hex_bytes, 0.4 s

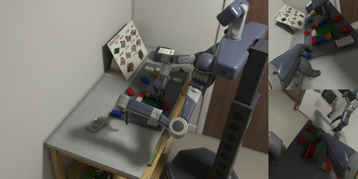R 209 1205 1473, 0 100 0, -40 0 -92, 58, tips 15 10 124, 23 83 125, 6 83 125, -10 43 56, -22 41 51. L -3 1190 1259, 0 100 -1, -8 -1 -100, 72, tips 14 -3 124, 24 -90 125, 6 -90 126, -10 -40 66, -21 -39 59. Base. Camera 1269, 2 62 79, 100 -3 0

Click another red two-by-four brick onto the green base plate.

7E181C8BD8008008008D3800800800800800800800800800800800800800800800800800800800800800411800800800800800800800800800800800800800800800800800800
